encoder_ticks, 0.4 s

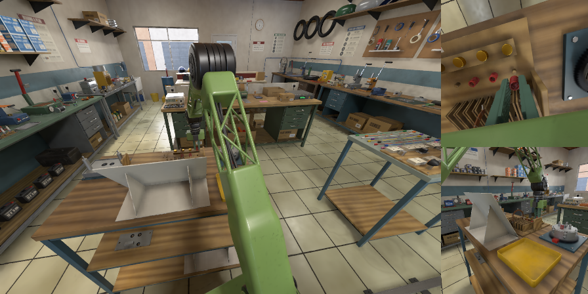R joints 0 37 97 0 47 12, 874 -6 64, -1 0 -100, -21 -98 0, 17. Torso joints 540. Base. Head -22 32. Camera 23 161 623, 78 -31 -54, -37 -93 0
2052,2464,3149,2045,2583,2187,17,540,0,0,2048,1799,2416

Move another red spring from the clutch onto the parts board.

2052,2478,3161,2046,2554,2187,11,540,0,0,2048,1799,2416
